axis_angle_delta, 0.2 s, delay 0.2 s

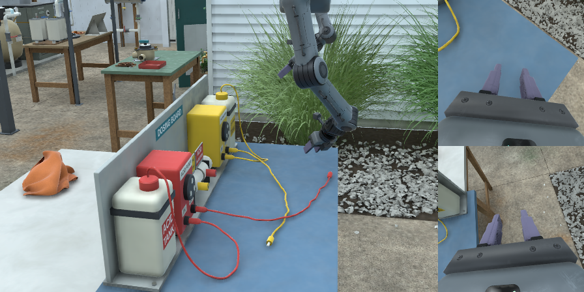R 128 -446 277, 71 -3 -70, -4 -100 0, 40. L -47 -8 63, 45 -56 -70, -82 -57 -7, 40. Base. Camera -106 1947 810, 21 -91 -35, -98 -22 -2

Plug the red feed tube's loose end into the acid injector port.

right position: 0.0 0.0 0.0
left position: -5.1 6.9 1.2; rotation: -0.05 0.09 -0.99 17.9
base: 0.0 0.0 0.0
